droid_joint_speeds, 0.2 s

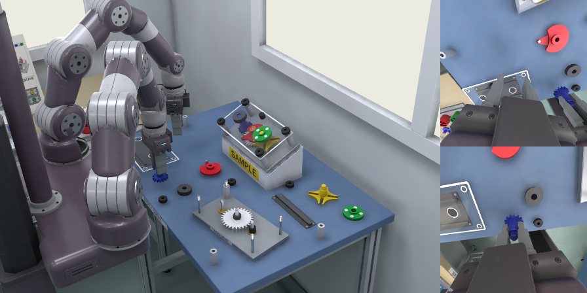R joints -55 30 29 85 1 35 53, 303 158 76, 0 1 -100, 2 -100 -1, 21. L joints 14 21 27 97 0 34 -44, 431 280 110, 0 0 -100, -50 -87 0, 42. Torso joints 665. Base. Camera -193 -1113 998, 41 74 -54, 86 -51 -4

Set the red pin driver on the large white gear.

[0.44, -0.48, 0.09, 0.44, -0.03, -0.06, -0.58, 1.00, -0.55, 0.24, 0.05, -0.16, 0.00, -0.13, 0.55, 0.56, 0.000, 0.000, 0.000, 0.00]
